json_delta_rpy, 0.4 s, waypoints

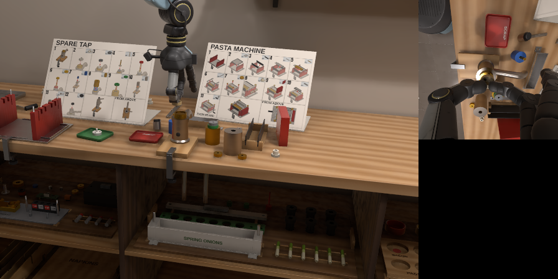R 669 -410 154, 4 -1 -100, 100 5 4, 2, tips 0 -15 158, 30 112 167, 0 11 160, -30 114 166. Camera -794 -851 600, 91 21 -35, 23 -97 3

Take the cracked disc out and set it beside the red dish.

{"arm": {"position": {"x": -1.5, "y": 76.3, "z": -29.6}, "rotation": {"roll": 0.4, "pitch": 0.0, "yaw": -1.4}, "grip": 0.00, "thumb": {"thumb_x": 0.0, "thumb_y": 1.6, "thumb_z": -0.6}, "index": {"index_x": 0.0, "index_y": -7.0, "index_z": 4.0}, "middle": {"middle_x": 0.0, "middle_y": -2.3, "middle_z": -1.7}, "ring": {"ring_x": 0.0, "ring_y": -0.5, "ring_z": 0.4}}}
